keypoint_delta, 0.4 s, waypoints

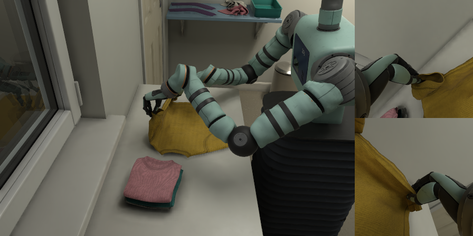R -22 686 1122, -40 91 11, -88 -41 23, 0, tips 14 34 104, 18 47 104, 4 41 106. L -90 629 919, -14 99 1, 99 14 -8, 0, tips 11 -31 106, 16 -40 105, 5 -38 106. Base. Camera 1542, 1 58 82, 100 -1 0

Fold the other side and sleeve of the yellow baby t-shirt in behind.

R466498518534509483531515479t501513495i499493497m500493497 L498506500504501501495500501t503477492i501511495m499506496 B500500500
